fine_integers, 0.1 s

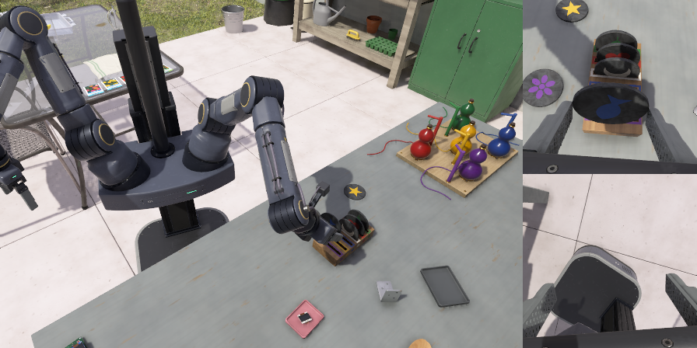R 171 -415 934, 0 0 -100, -77 -64 0, 110. L 555 365 927, -23 63 -74, 94 35 0, 74. Base. Camera 1042 9 1663, -69 24 -68, 33 94 0
17088,-41501,93394,28447,-13313,29,11000,55461,36528,92725,-14140,-20353,-5493,7356,0,0,0

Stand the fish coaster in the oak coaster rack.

17098,-41504,93396,28448,-13316,26,11000,54674,40797,91456,-13386,-19201,-6346,6453,-1,0,1
